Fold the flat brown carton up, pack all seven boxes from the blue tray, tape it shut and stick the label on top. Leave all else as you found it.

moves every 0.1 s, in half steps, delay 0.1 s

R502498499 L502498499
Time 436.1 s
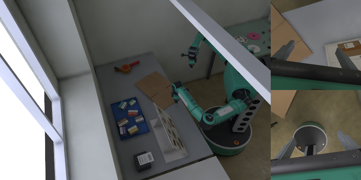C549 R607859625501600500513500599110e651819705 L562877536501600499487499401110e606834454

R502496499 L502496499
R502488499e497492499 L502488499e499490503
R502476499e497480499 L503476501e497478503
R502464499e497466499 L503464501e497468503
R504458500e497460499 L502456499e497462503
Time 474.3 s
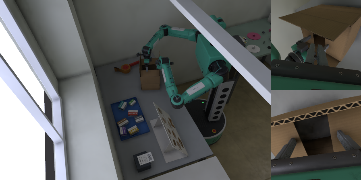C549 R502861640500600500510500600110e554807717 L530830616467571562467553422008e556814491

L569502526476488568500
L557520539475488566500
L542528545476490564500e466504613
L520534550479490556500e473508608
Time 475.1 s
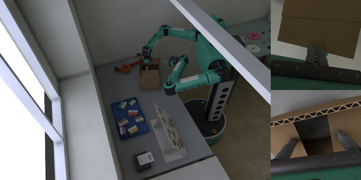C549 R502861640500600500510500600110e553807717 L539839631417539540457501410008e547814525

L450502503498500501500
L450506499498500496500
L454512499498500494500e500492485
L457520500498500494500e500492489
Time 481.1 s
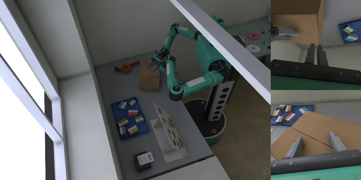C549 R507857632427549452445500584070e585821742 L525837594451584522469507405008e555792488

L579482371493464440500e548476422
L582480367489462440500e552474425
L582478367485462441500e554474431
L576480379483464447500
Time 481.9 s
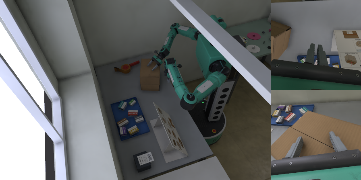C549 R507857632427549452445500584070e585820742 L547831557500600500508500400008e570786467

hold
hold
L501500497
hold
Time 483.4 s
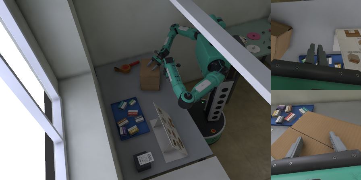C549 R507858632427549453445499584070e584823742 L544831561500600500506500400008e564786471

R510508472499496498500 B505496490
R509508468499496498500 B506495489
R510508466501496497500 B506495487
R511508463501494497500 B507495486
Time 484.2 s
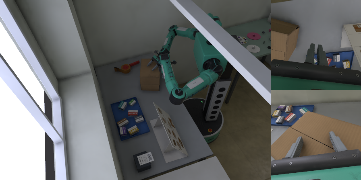C549 R507858631427549452445499584070e580828744 L536831573500600500499500400008e549786482

R514508449501492497500 B509493481
R516508448501492497500 B509493481
R516508444500492496500 B510492480
R515508442500492496500 B511491479
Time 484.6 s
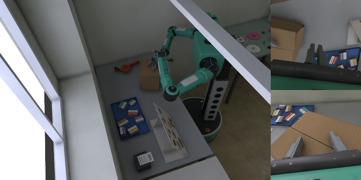C549 R508858631427549452445499583070e578832745 L531831582500600500493500400008e539786491

R515508442501492497500 B511491479
R516508439501492497500e463516461 B511491478
R519508436501492497500e461516457 B512491477
R519506434501490497500e461516457 B512491476
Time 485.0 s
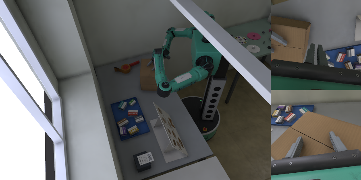C549 R507858632427549452445499584070e575835746 L525831593500600500487500401008e527786502

R518508432501490497500e460518456 B512491476
R517506435501490497500 B512490476
R522506431501490497500 B513490475
R520506432499490498500 B513490475
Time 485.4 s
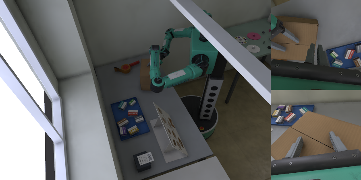C549 R507858631427549452445499583070e572839746 L520831606500600500480500402008e515786515

R519506430499490498500 B513490475
R521508429501490497500e463514450 B513489474
R522508426501490497500e460510449 B513489474
R521508429501490497500 B513490474
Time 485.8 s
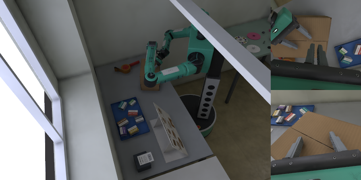C549 R507858631427549452445500584070e570843746 L515831620500600500473500404008e504786529

R520508427501490497500 B513490474
R520508427501490497500 B513490473
R520508427501488497500 B513489474
R521508429501490497500 B513489474
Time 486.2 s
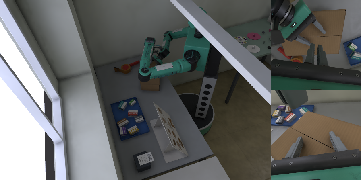C549 R507858631427549452445500584070e569846746 L511831634500600500466500406008e493786545

R521508429501490497500e466508449 B513489474
R521508429501490497500e466504449 B513490474
R521508429501490497500 B513490474
R521508429501490497500 B513490474
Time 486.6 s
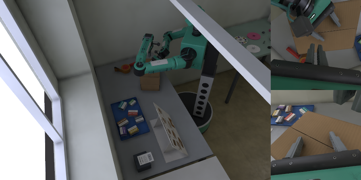C549 R507858631427549452445499584070e567848746 L509831649500600500459500409008e484786561

R520508432501490497500 B513490475
R520508433501490497500 B513490476
R519508434501490497500e472502453 B512490476
R519508434501490497500 B512491476
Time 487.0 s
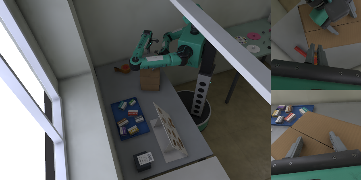C549 R507858631427548452445499584070e566850746 L507831663500600500452500412008e476786577

R519508434501490497500 B512491476
R518508439501490497500 B511491477
R516508439501492497500 B511491478
R518508443501492497500 B511492479
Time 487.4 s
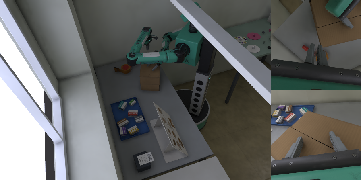C549 R507858631427548452445499583070e567851745 L507831677500600500446500416008e470786593

R516508444501492497500e478498461 B510492480
R515508446501492497500 B510492480
R515508446501492497500 B510492481
R515508451501494497500 B509493482
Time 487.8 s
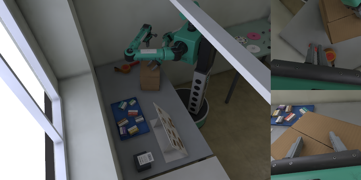C549 R507858631427548452445499583070e566851745 L507831688500600500441500419008e466786607

R514508454501494497500 B508493483
R514508455501494497500 B508494484
R513508458501494497500 B508494484
R511508463501494497500 B507494486
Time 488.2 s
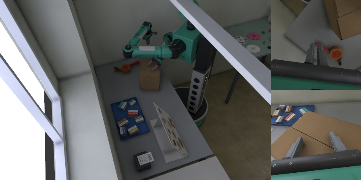C549 R508858631427548452445500583070e567852745 L508831698500600500438500422008e463786618

R509508464501494497500 B507494487
R510508466501496497500e487494477 B507495488
R510508470501496497500e488494481 B506496488
R508508473501496497500 B505496490
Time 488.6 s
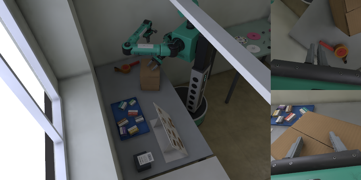C549 R507858631427548452445500583070e567852745 L509831706500600500435500424008e461786627

R507508475 B504497491
R508508477501498497500 B504497492
R506508483503498497500 B503497493
R504508488503498497500 B503498495
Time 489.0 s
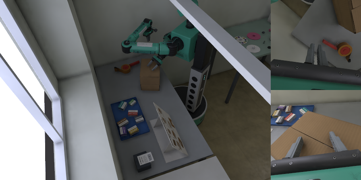C549 R507858631427548452445500584070e568852745 L510831710500600500433500426008e460786633

R503508490501498497500 B502499496
R503508490 B502499497
hold
hold
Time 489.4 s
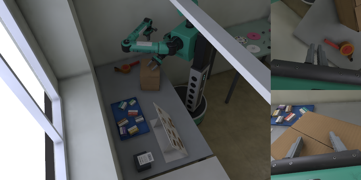C549 R507858631427548452445500583070e568852745 L510831712500600500432500427008e460786635

hold
hold
R503502503500500500500 L467540492494478513504
R502504506 L430582483489454526519
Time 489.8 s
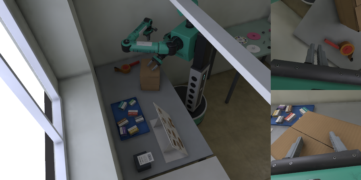C549 R508857631427548452445499583070e568852745 L508833712497600499436497423009e460786635

R500504504501502497500 L411604478488442535500
R499506503 L411602478492442538514
L413602477494444539500
L414600479498444542515e501534508
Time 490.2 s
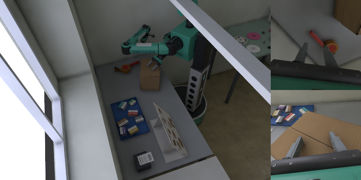C549 R508857631427548452445500584070e568852745 L490855708475596487474480405041e459794633

L414600479502446542500
L414598479505448545508
L414598479508450546500
L414598479509452548500e508554520
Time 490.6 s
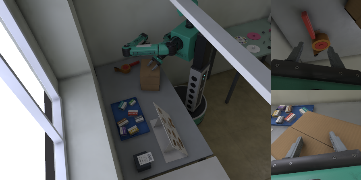C549 R508857631427548452445500584070e568853745 L471876704453585476517482403064e460803635

L414598479511454549500e511556521
L421590480513458549500e513558521
L452558487510474530500e510542513
L483520494505490513500e503516503
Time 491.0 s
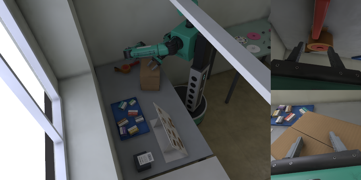C549 R508857632427548452445500584070e568852745 L456894700438571467546499411064e462814639

Le500502500
hold
hold
L501498502
L501518502500502500496
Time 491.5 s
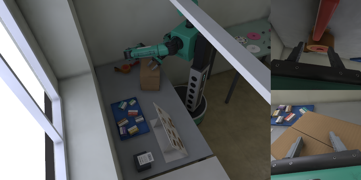C549 R508857631427548452445500584070e568852745 L456894700437570467547500412064e462814639

L500552500
L499570498500502500481e510534515
L497564499
L500540500
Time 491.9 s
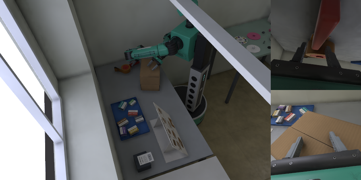C549 R508857631427548452445500584070e568852745 L455904700437571468546500411042e464820641

L503518501
hold
hold
L502496499500500500460
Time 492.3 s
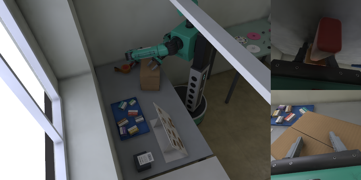C549 R508857631427548452445500584070e568852745 L455908700437571468545500411042e464821641

L502498499500500500460
L502498499500500500468
hold
hold
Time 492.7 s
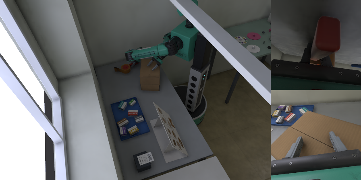C549 R508857631427548452445500584070e568852745 L455908700437571468545500411022e464821641

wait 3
L503496501
hold
hold
L501460502
L496424502e487460484
R503504501502500499500 L477392496e481436475
L456382492e482432466
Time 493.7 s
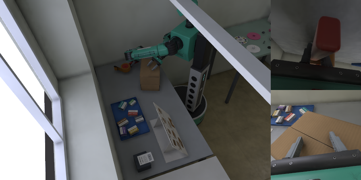C549 R507857631427548452445500584070e568852745 L454899700438572469545500411022e462814638

L437378489e485432463
L428376486e488430460
L421372487e491430456
L421374487e495436461
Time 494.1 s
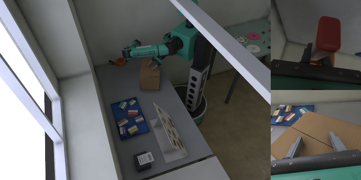C549 R508857631427548452445500583070e568852745 L440874698438572469545500411022e459799628

L423374486e498444464
L430382487e500452474
L456422492e501466487
L486470497
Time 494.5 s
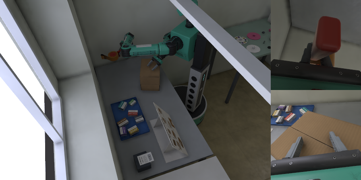C549 R508857631427548452445500584070e568852745 L424850695438572468546500411022e459789621

hold
hold
R500504500
L504494500
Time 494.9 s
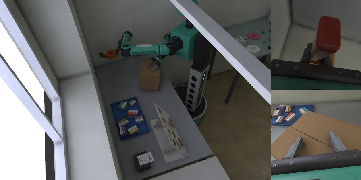C549 R508857631427548452445500583070e568852745 L424849695438571468546500411022e459789621

L504494500497502503500
L505494502
hold
L504494500
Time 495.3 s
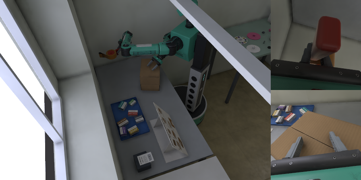C549 R507857631427548452445500583070e568852745 L424849696437571468545500411022e459789622

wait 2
R501504502
R502504504
R500504506 B499501501
R499504509 B498501502
R497504510 B497501502
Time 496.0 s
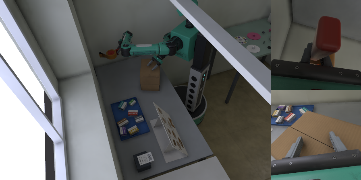C549 R507857632427548452445500583070e568852745 L424849695437571468545500411022e459789621

R497504510502502499500 B496501502
R497504514 B496502503
R496504517 B495502504
R494504517501502497500 B495503504
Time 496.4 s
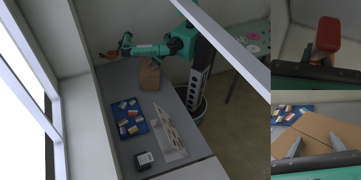C549 R508857632427548452445499583070e569852745 L425849692437571468546500411022e460789618

R495504519501504497500 B494503504
R494504522 B493503505
R493504525 B492503505
R493504526500502500500 B492504506
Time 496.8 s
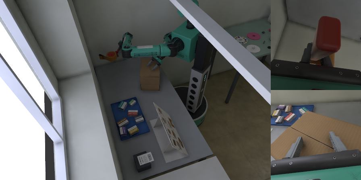C549 R507857632427549452445500583070e570852745 L425849687438571467547500412022e462789613

R492504529500504500500 B491504506
R489506531502504499500e503490524 B491504507
R489506532501504497500 B490505507
R490504534501504497500 B490505508
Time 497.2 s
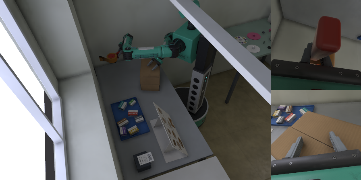C549 R507857632427548452445500583070e571851745 L426849680438571466549500413022e465789606

R488504535502504499500 B489505508
R487504538502504499500 B488505508
R488504539501504497500 B488505508
R489504541501504497500 B488506509
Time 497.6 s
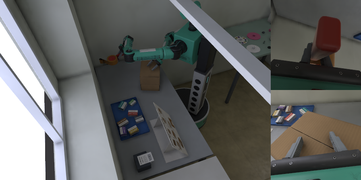C549 R507857632427548452445500583070e574850745 L428849671439571464550500414022e468789598

R487504542502504499500 B487506510
R485506543502504499500e509488533 B486506510
R485506543502506499500e509486533 B486506510
R486504546 B486507510
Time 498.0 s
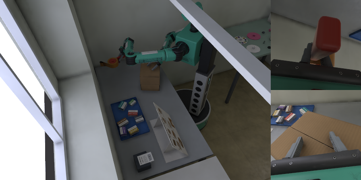C549 R508858631427548452445500583070e576848744 L430849660440571463553500415022e472789588

R483504548501506497500 B485507510
R483504548 B485507510
R485504547502506499500 B485506511
R484504552502506499500 B485507512
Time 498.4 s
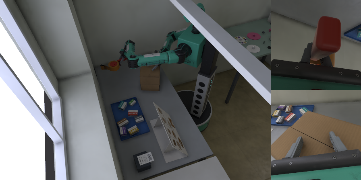C549 R507857632427548452445500583070e579846744 L433849648441571461555500417022e477789578

R484504552 B484507512
R482504552501504497500 B484507511
R482504551501506497500e514484535 B484507511
R483504554500506500500e514482535 B483508512
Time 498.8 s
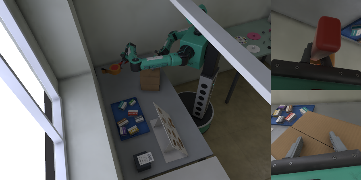C549 R508858632427549452445500583070e582844743 L436849636443571459558500419022e483789566

R481504555502506499500e516484534 B483508512
R482504552502506499500e517488532 B483507512
R482504552501506497500e517486532 B484507512
R481506555501506497500e517486532 B484507512
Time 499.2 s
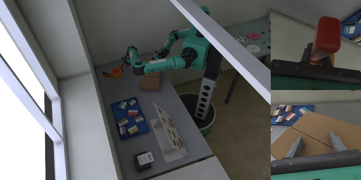C549 R508857631427548452445500583070e586841742 L440849622444571457561500421022e489789555

R481504555502506499500e517484532 B483508512
R481504555502506499500 B483508512
R483504554501506497500 B483508512
R482504552501506497500 B483507512
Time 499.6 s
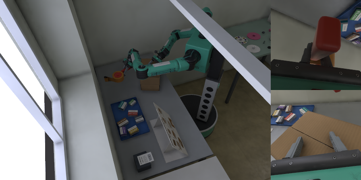C549 R508857631427548452445499583070e590839740 L444849609446571455564500423022e496789543

R481506555 B483507512
R481506555500506500500 B484507512
R481504555500506500500 B484508512
R482504552501506497500 B484508511
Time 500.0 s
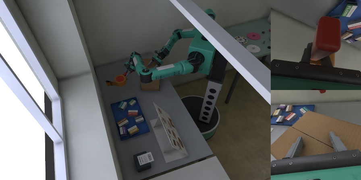C549 R508858631427548452445500583070e594837738 L449849597447571453566500425022e503789533

R484504550 B484507511
R484504550502506499500e512480525 B484507511
R485504554 B484507512
R484504552502506499500 B485507511
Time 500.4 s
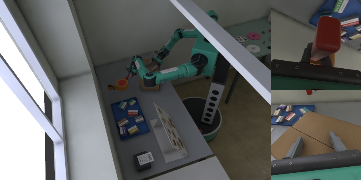C549 R508857631427548452445500583070e598833736 L454849584449571451569500427022e510789522

R483504548501506497500 B486506511
R483506548 B486506510
R485506547501504497500 B486506510
R486506546502504499500 B486507509
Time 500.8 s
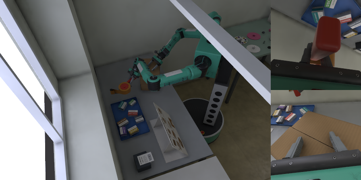C549 R508857631427548452444500583070e601830734 L459849574450571450571500430022e517789513

R488504544500506500500 B486506510
R486504540 B487506509
R488504539501504497500 B488505509
R486504540501504497500 B489506508
